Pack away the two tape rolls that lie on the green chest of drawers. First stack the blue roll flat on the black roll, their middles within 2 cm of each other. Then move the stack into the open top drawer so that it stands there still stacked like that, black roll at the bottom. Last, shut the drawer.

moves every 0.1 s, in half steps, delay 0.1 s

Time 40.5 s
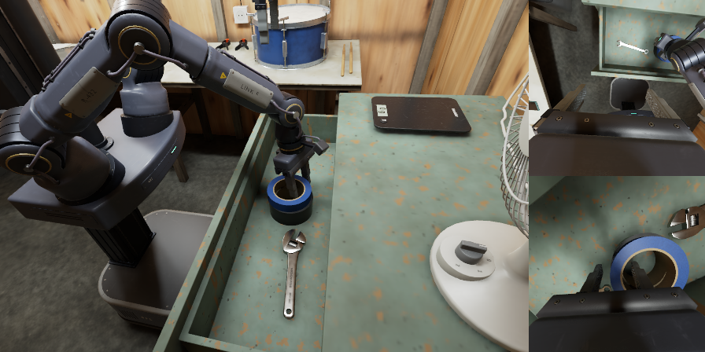C542 R513635386514598489439500421053e447527373 L499554442500600500478500402110e429495479

R498396501
R492398501
R476416504e463458485
R459434509
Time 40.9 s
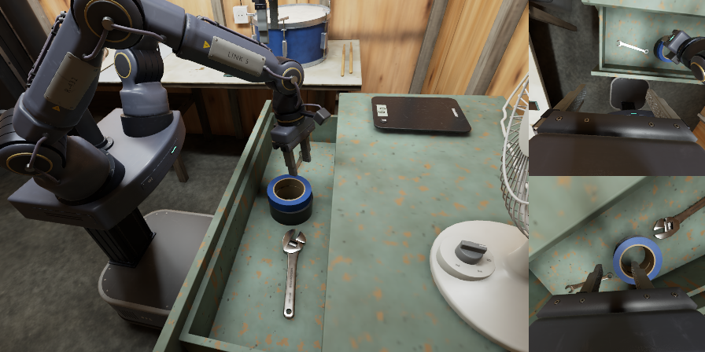C542 R512615386514598490439500421053e440517370 L499554442500600500478500402110e429495479

R454464509
R458484507
R476496504
hold
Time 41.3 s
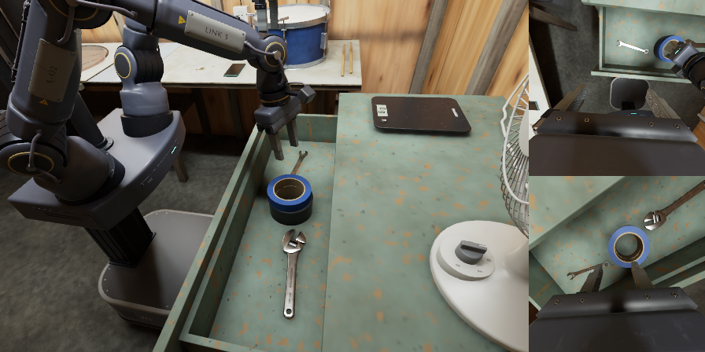C542 R504606388514598490439500421053e432510369 L498554442500600500478500402110e429495479

hold
hold
hold
R472498497501492502500
R445498493502484506500
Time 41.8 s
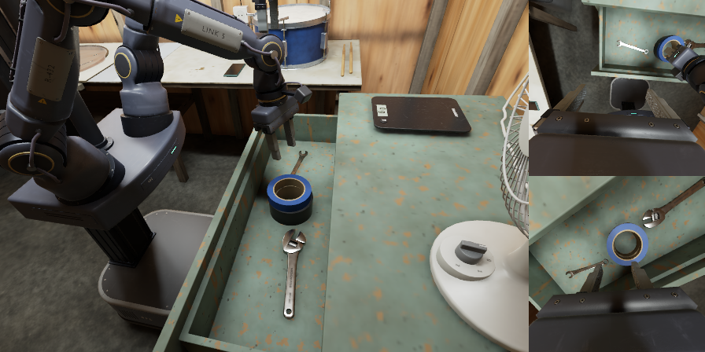C542 R503605389514598490439500421053e431509369 L499554442500600500478500402110e429495479

R418498489505476509500
R399500487506472511500
R387498485506468511500
R384498486506466513500
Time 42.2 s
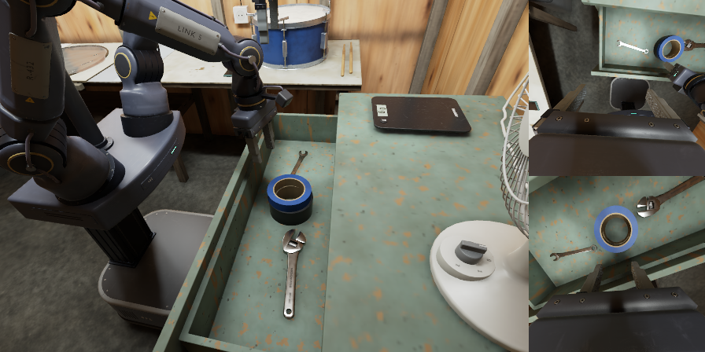C542 R488606387510599494452499412053e423503362 L499554442500600500478500402110e429495479

R393506487504468513500
R405518487504470513500
R432542491503478509500
R464562493
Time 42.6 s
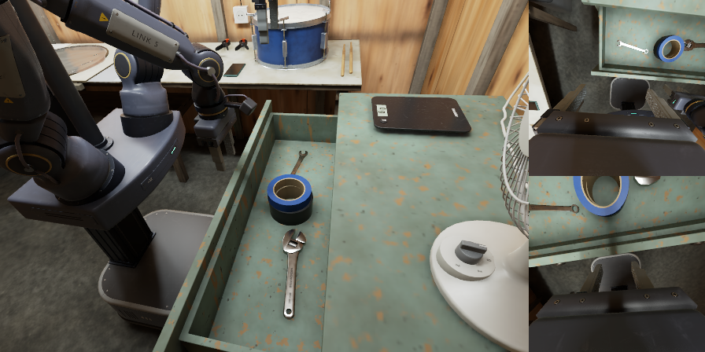C542 R465607384502600499474500403053e413498354 L499554442500600500478500402110e430495479

R494568496
R519554494
R535530492
R545510489
